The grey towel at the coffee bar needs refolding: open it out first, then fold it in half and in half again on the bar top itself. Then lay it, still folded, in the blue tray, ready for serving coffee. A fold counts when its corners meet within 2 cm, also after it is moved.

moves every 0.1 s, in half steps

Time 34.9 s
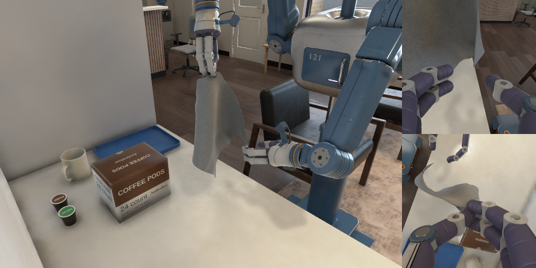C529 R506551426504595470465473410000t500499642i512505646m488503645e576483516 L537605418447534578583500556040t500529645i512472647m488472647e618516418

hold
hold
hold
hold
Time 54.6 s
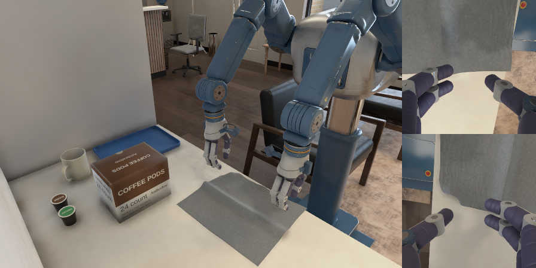C529 R513626435511599497438504422040t500471645i512528647m488528647e562509493 L554626389500600500575500566040t500529645i512472646m488472646e612505439

R548498602528532498500 L590504553512496481500
R552502607526528496500 L598508558
R561506611523518494500 L607512565
R571510618521510492500
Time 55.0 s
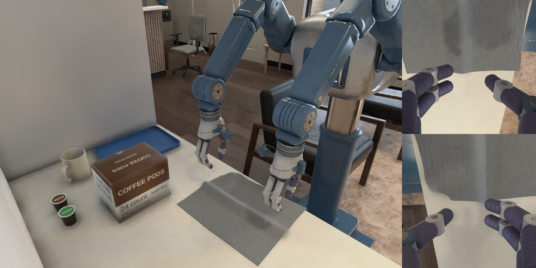C529 R508623432506600500426504433040t500471645i512528647m488528647e562510492 L550623385500600500574500567040t500529645i512472646m488472646e611507437

hold
hold
L618520574
hold
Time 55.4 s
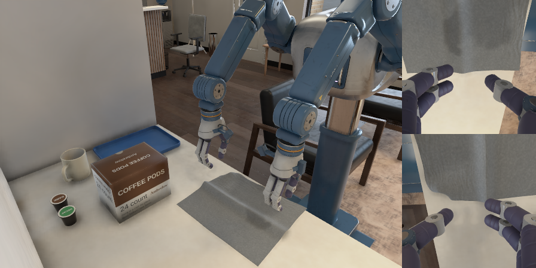C529 R508623432505600500425504434040t500471645i512528647m488528647e562510492 L550623385500600500574500567040t500529645i512472646m488472646e611507437

R571522620 L617528572
R569536616517502491500 L619542572509496483500
R567554614516500495500 L619560570507494485500
R567570610516500497500 L619576568507494487500
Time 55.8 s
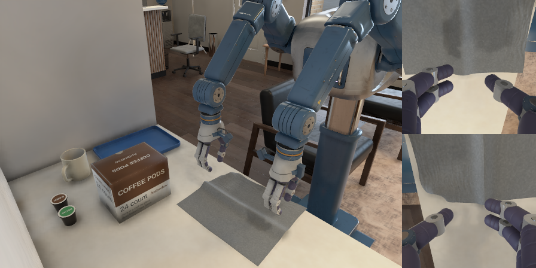C529 R507627431504600499426502432040t500471645i512528647m488528647e561513491 L550627385500600499574501568040t500529645i512472646m488472646e610509436

R566578608516500499500 L617584566
R566578608516500499500 L619586568509494485500
R567572612516498499500 L619580570507494485500
R569560618 L620568574
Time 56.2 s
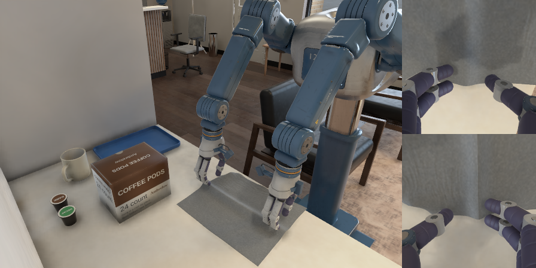C529 R506638428497600498428497431040t500471645i512528647m488528647e560520487 L549638383498600497572504570040t500529645i512472646m488472646e608516432

R570552624519500493500 L622558578
R570548626519502493500 L622554580511498485500
R570542626 L622550580
hold
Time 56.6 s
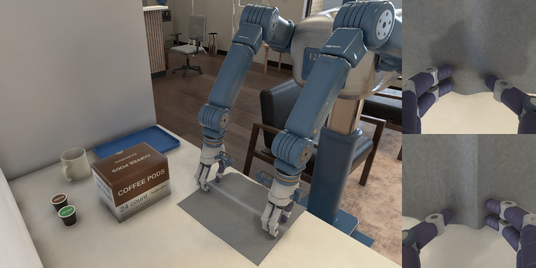C529 R506643427495600498429495430040t500471645i512528647m488528647e559524486 L549643383496600496571505570041t500529645i512472646m488472646e607519430

hold
hold
Lt500501501
Rt500506499i500495499m500495499 Lt500496499i500504499m500504499
Rt500513497i500490498m500490498 Lt500498501i500502500m500503500
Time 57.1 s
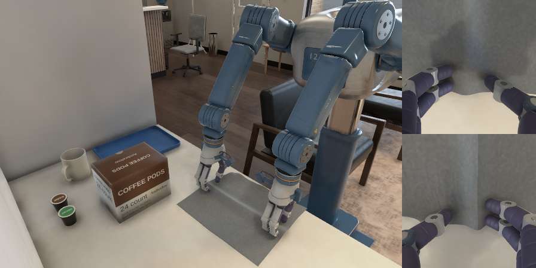C529 R506643427495600498429495430038t500472645i512527646m488527646e558524486 L549643383496600496571505570039t500528645i512473646m488472646e607520430

Rt500518495i500486497m500486497 L620534576t500494499i500505499m500505499
Lt500500501i500500501m500500501
Rt500505499i500494499m500494499 L622534578t500496499i500504499m500504499
Rt500499502i500499501m500499501 Lt500502502i500499501m500499501
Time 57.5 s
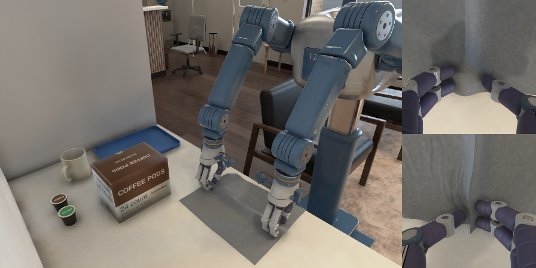C529 R505644427496600498429495430009t500488641i512514644m488514644e558525486 L549643383496600496571505570032t500525644i512476646m488476646e607520430

Rt500497503i500501501m500501501 Lt500501501i500501500m500501500
Rt500494503i500504502m500504502 Lt500494499i500506499m500505499
Rt500491503i500507502m500507502 Lt500487497i500512497m500511497
Rt500491502i500507501m500508501 Lt500487496i500511497m500511497
